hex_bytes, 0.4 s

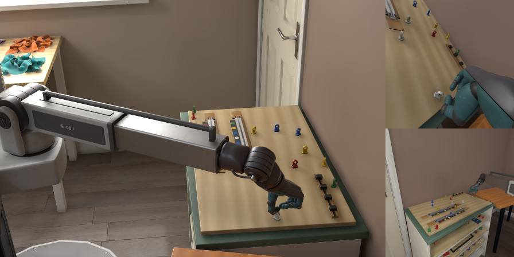R 218 960 1187, -5 100 -4, 83 7 55, 1, tips 17 33 104, 18 62 105, 7 36 86, -9 32 79, -18 32 70. Base. Camera 1793, -2 50 87, 100 3 0

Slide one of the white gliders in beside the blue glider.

87A7F38C180D80576EFDD8008008008007F47FA800800800800800800800800800800800800
